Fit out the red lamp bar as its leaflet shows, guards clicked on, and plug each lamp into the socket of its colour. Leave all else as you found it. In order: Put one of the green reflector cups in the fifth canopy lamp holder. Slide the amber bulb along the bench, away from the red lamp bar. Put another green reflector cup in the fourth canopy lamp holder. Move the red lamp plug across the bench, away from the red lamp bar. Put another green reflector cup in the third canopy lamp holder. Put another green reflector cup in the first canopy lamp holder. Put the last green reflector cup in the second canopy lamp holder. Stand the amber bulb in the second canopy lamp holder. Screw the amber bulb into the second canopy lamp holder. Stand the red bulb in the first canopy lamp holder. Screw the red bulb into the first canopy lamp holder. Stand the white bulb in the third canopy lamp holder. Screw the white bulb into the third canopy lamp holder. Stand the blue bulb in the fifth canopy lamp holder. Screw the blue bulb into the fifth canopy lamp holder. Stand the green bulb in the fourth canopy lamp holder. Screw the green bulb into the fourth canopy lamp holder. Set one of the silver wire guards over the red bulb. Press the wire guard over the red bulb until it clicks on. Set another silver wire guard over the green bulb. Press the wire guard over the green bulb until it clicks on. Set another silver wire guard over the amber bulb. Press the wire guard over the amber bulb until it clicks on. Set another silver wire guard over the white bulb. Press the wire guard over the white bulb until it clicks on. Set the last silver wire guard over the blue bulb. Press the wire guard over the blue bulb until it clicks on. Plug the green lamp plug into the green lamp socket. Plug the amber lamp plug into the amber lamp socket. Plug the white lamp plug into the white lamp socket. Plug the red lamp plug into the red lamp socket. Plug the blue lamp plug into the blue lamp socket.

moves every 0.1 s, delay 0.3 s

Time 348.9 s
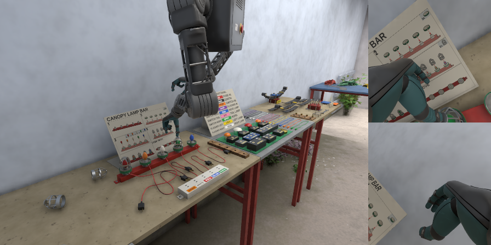C519 R488565593444582512420442518042t515518624i524575626m506575625r490540566e584482634 L478615541500600500577500436047t515495625i515411626m506457574r490460566e514545437

L500517499t503493501
L500518498t504490501
L501518496t504487501
Lt506485501
L501517494t507483501
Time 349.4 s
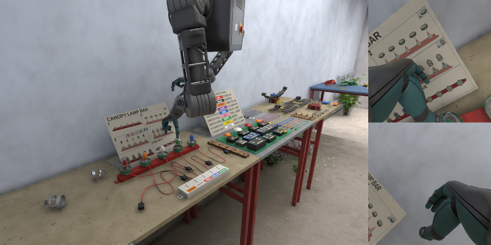C519 R487565593444582512420442518042t515518624i524575626m506575625r490540566e584482634 L477616544502600499576498436054t512503624i515411626m506457574r490460566e512546440

Lt508481501
Lt508480501
Lt509478500
Lt509477500
Lt510476500
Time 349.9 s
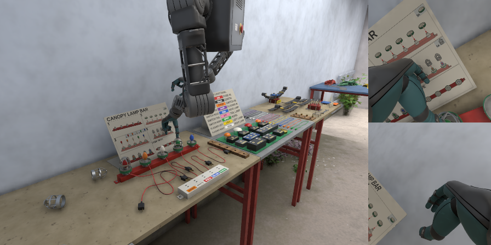C519 R487565593444582512420442518042t515518624i524575626m506575625r490540566e584482634 L477617544505600497576495435054t511503624i515411626m506457574r490460566e512546442

Lt510475499
Lt511474499
L500515496t511473499
L499513497t511473498
L499509497t511472498
L499503498
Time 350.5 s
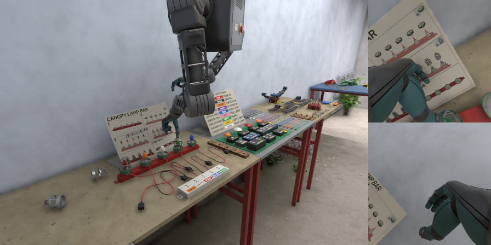C519 R487565593444582512420442518042t515518624i524575626m506575625r490540566e584482634 L478617543505600496576494435051t512500624i515411626m506457574r490460566e511546441

L503496498t511473497
L510490498
L523486494t499502501e520494488
L534486491t493518503e525493486
L543488490t492521503e527491485
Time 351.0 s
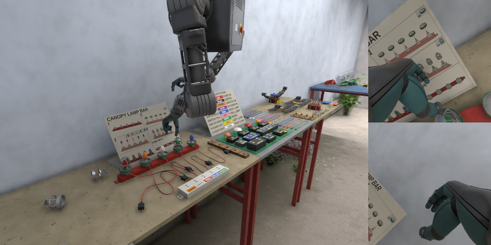C519 R487565593444582512420442518042t515518624i524575626m506575625r490540566e584482634 L479615543502600498576497435027t523475622i515411626m506457574r490460566e512546440

L550491488e527490484
L550493488501500500500t497507500e526489486
L545496489
L533497492
L522498495
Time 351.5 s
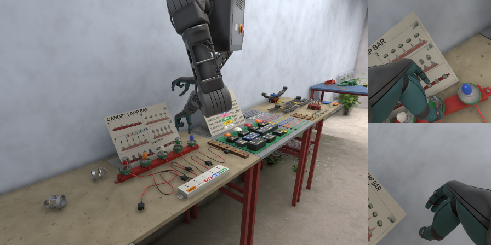C519 R488565593444582512420442518042t515518624i524575626m506575625r490540566e584482634 L498609538500600500577500436044t516493625i515411626m506457574r490460566e524542433

L512499497
hold
hold
L500501500
hold
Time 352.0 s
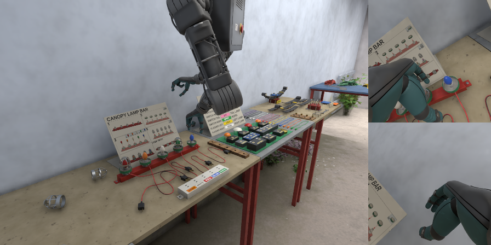C519 R488565593444582512420442518042t515518624i524575626m506575625r490540566e584482634 L511608535500600500576500436046t515494625i515411626m506457574r490460566e532539429

hold
B501504500
B504509500
B508517500
B512524500
B515531500
B517537500
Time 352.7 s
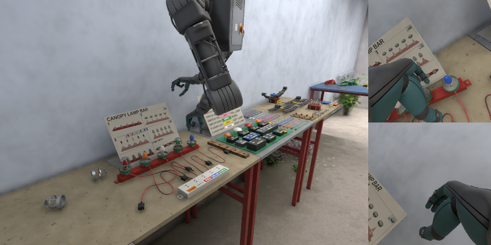C519 R487565592444582512420442518042t515518624i524575626m506575625r490540566e583482633 L511608534500600500576500436046t515494625i515411626m506457574r490460566e531539428

B520544500
B523549500
B526554500
B527558501
B529562501
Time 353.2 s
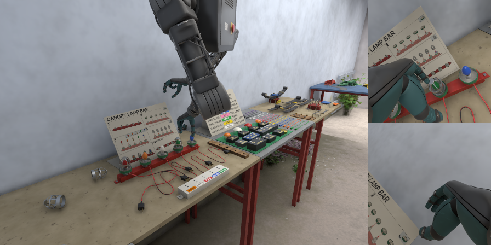C519 R474565580444582512420442518042t515518624i524575626m506575625r490540566e570482621 L498608522500600500576500436046t515494625i515411626m506457574r490460566e518539416

B530566500
B532568500
B533569500
B533570501
B533571500
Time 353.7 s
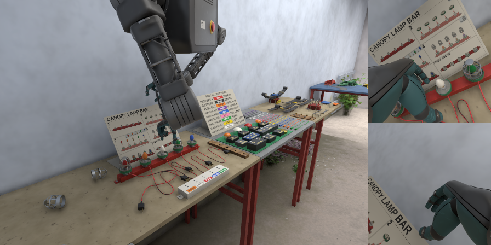C519 R449565558444582512420442518042t515518624i524575626m506575625r490540566e545482599 L473608500500600500577500436046t515494625i515411626m506457574r490460566e494539394

B533570500
B533569500
B531567501
B530564501
B529560500
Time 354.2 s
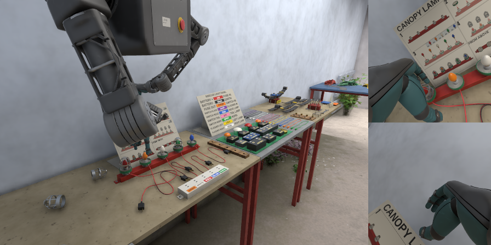C519 R420565532444582512420442518042t515518624i524575626m506575625r490540566e516482573 L444608474500600500577500436046t515494625i515411626m506457574r490460566e465539368

B527556500
B524552500
B522547500
B519541500
B516534500
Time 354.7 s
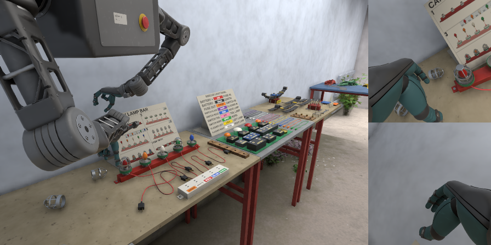C519 R394565509444582512420442517042t515518624i524575626m506575625r490540566e490482549 L418608450500600500577500436046t515494625i515411626m506457574r490460566e439539344

B513528500
B510521500
B507514500
hold
hold
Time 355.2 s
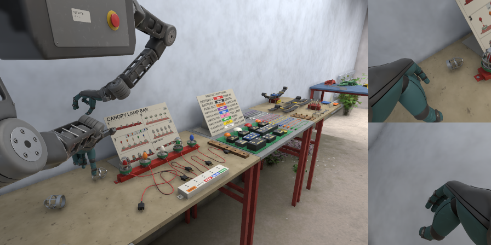C519 R378565494444582512420442517042t515518624i524575626m506575625r490540566e474482535 L402608435500600500577500436046t515494625i515411626m506457574r490460566e423539330

hold
hold
hold
hold
L501497496501499499500
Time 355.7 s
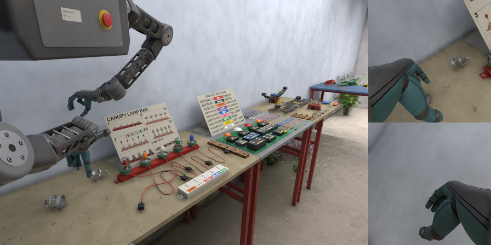C519 R376565491444582512420442517042t515518624i524575626m506575625r490540566e471482532 L399608433500600500577500436046t515494625i515411626m506457574r490460566e420539327

L502492491502497499500
L505488483503494498500
L507484476504492496500
L509483464506489495500
L510483455507487495500
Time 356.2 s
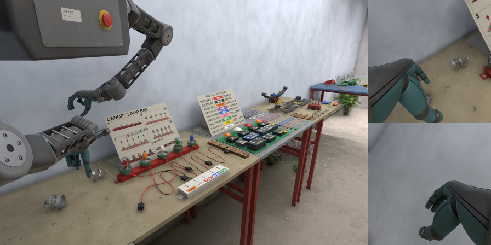C519 R375565491444582512420442517042t515518624i524575626m506575625r490540566e471482532 L400607431501600501578500437046t515494625i515411626m506457574r490460566e421538325

L511488448508485495500
L511493445509485495500
L510498442510485496500
L511500441510485496500
L511501441510484496500e483466458
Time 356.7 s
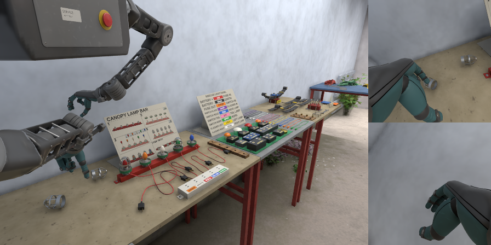C519 R375565491444582512420442517042t515518624i524575626m506575625r490540566e471482532 L405599414507599513588500453046t515494625i515411626m506457574r490460566e425528306

L511501441509484497500e472472463
L510505442509484498500e465480471
L509511446509485498500e471485480
L509520452510485499500e485491489
L509528458509486499500e496499498
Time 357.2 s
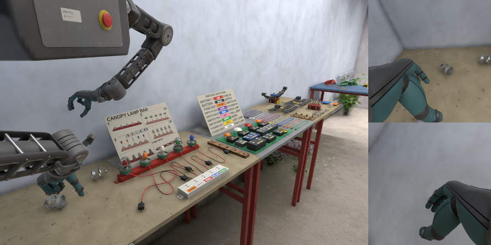C519 R375565491444582512420442517042t515518624i524575626m506575625r490540566e471482532 L410599385507594532597500478046t515494625i515411626m506457574r490460566e418511284

L508537465508487499500
L505543473507488500500
L504541479506490500500
L504535484505492500500
L502525488503495500500
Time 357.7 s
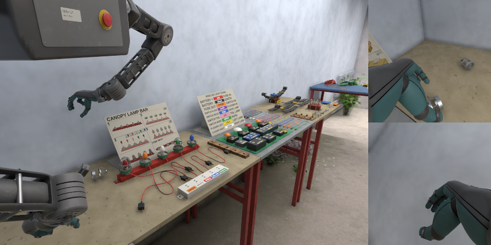C519 R375565491444582512420442517042t515518624i524575626m506575625r490540566e471482532 L415609362499588548600500501046t515494625i515411626m506457574r490460566e411508279

L501516493502497500500
L500507497501498500500
L500502499
hold
hold
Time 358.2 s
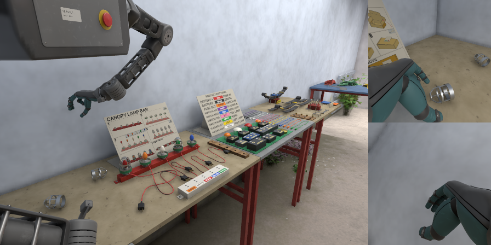C519 R375565491444582512420442517042t515518624i524575626m506575625r490540566e471482532 L416624355493584554599500513046t515494625i515411626m506457574r490460566e414515285

hold
hold
hold
L501501500
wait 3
L496501503
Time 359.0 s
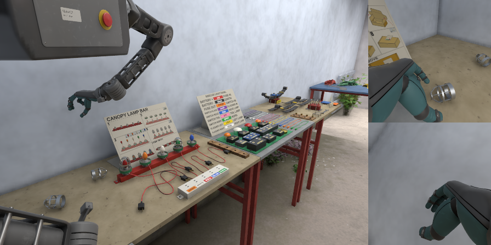C519 R375565491444582512420442517042t515518624i524575626m506575625r490540566e471482532 L416625354492584554599500514046t515494625i515411626m506457574r490460566e414516286

L491504507
L483509513499500500500
L479513516
L482516515
L489518511
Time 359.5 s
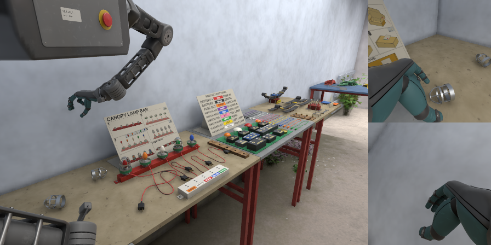C519 R375565491444582512420442517042t515518624i524575626m506575625r490540566e471482532 L414626356492584554599500514046t515494625i515411626m506457574r490460566e414516286

L496520508
L498519507
L499515505
L500510503
L500505501
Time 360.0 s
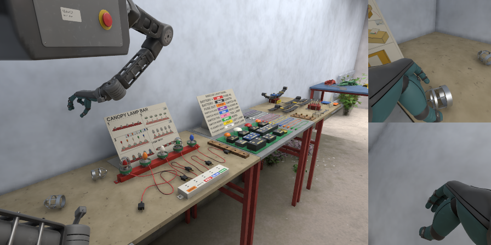C519 R375565491444582512420442517042t515518624i524575626m506575625r490540566e471482532 L408635362492584554599500514046t515494625i515411626m506457574r490460566e414522292

L500502500
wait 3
Lt500489500i500511500
hold
Lt500490500i500510500
Lt500491500i500506500
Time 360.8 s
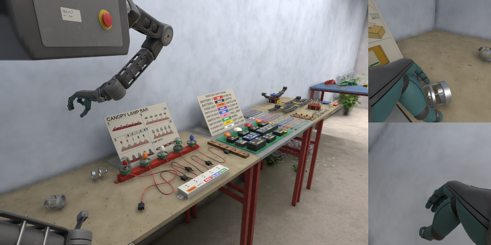C519 R375565491444582512420442517042t515518624i524575626m506575625r490540566e471482532 L407639363492584554599500514046t515494625i515411626m506457574r490460566e414525296

Lt500502500i500502500
Lt501495499i501509499m500500499r500500499
Lt501488498i502517497m500500497r500500497
Lt501481496i502520496
Lt501481496i502518496m500500497r500500497
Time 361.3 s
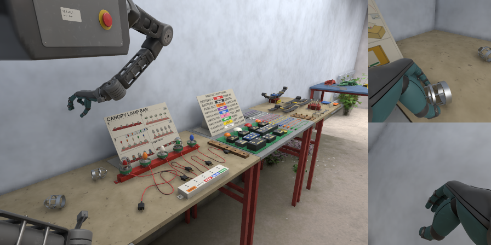C519 R375565491444582512420442517042t515518624i524575626m506575625r490540566e471482532 L407639363492584554599500514030t515484625i515421626m506457574r490460566e414525296

Lt501478496i502521496m500500497r500500497
Lm500500497
Lm500500497r500500497
Li502521495m500500497r500499497
hold
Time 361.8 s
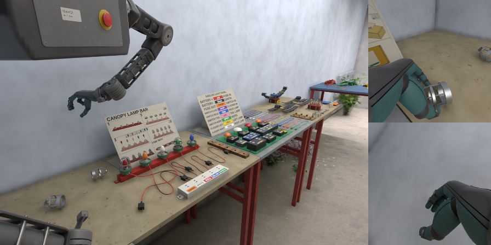C519 R375565491444582512420442517042t515518624i524575626m506575625r490540566e471482532 L407639363492584554599500514029t515484624i515424625m506457570r490460562e414525296

Lm500500497r500499498
hold
L500498500m500500497r500499498
L500496500e497499496
L500491500e496496493
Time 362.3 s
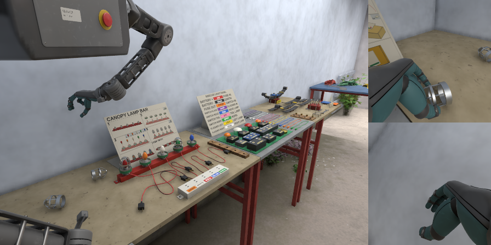C519 R375565491444582512420442517042t515518624i524575626m506575625r490540566e471482532 L407638363492584554599500514029t515484624i515425625m506456565r490459557e414525296

L500486500m500498499r500499500
L500480501498501499500
L500477501494503499500
L499473502490505499500
L500471502487507499500
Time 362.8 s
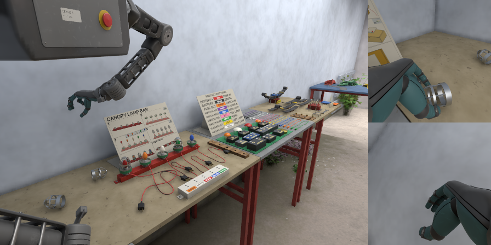C519 R375565491444582512420442517042t515518624i524575626m506575625r490540566e471482532 L408634363492584553599500514029t515484624i515425625m506455563r490457556e413524293

L499473503485508499500
L499478503485508500500
L499484502488507500500
L500490501492505500500
L500495500496503500500
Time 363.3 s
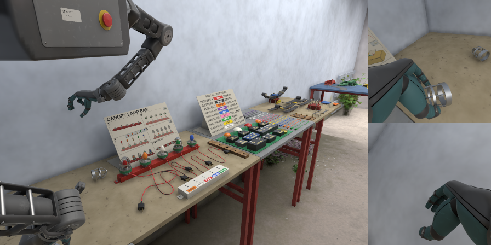C519 R375565491444582512420442517042t515518624i524575626m506575625r490540566e471482532 L407622363499593535600499504030t515484624i515425625m506455563r490457556e414515285

hold
hold
hold
B499498498
B497493490
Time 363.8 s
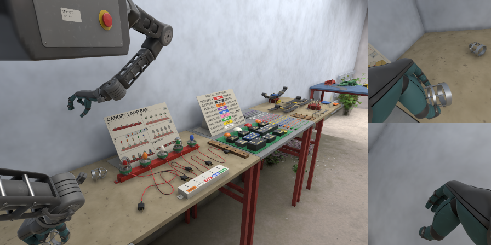C519 R375565491444582512420442517042t515518624i524575626m506575625r490540566e471482532 L407618363501597526600499498030t515484624i515425625m506455563r490457556e415512283

B493486479
B489478467
B486469456
B484461446
B483454437
B483447430
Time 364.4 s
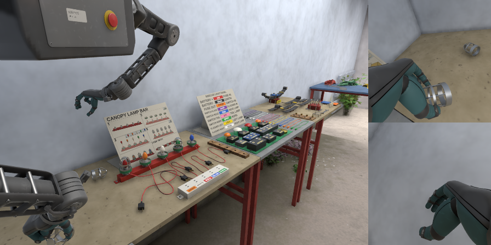C519 R384565497444582515421442521042t515518624i524575626m506575625r490540566e482482533 L409618367502597526600499493030t515484624i515425625m506455563r490457556e413512287

B484441424
B485436419
B488432415
B492430413
L500500501 B497429414
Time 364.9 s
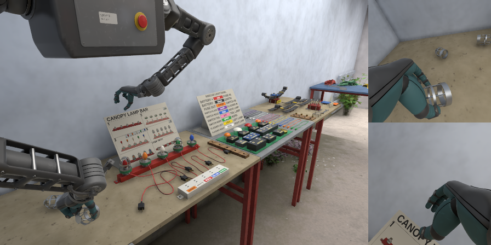C519 R424565521449582527428442538042t515518624i524575626m506575625r490540566e528482535 L421618389508597525596499471030t515484624i515425625m506455563r490457556e407512310

B501431416
B504435419
B507440424
B510446431
B512453439
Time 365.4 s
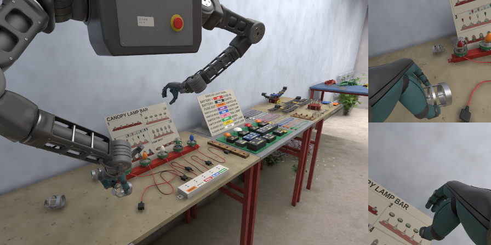C519 R481565546459582540442442558042t515518624i524575626m506575625r490540566e584482529 L439618422515597521583499444030t515484624i515425625m506455563r490457556e402512350

B512461447
B511470457
B508478468
B505486480
Lt500479496 B503494491
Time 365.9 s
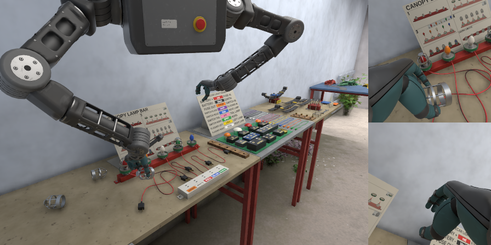C519 R525565559469582549457442570042t515518624i524575626m506575625r490540566e621482518 L455618448519597517568499426030t515484624i515425625m506455563r490457556e402512387

hold
hold
hold
hold
hold
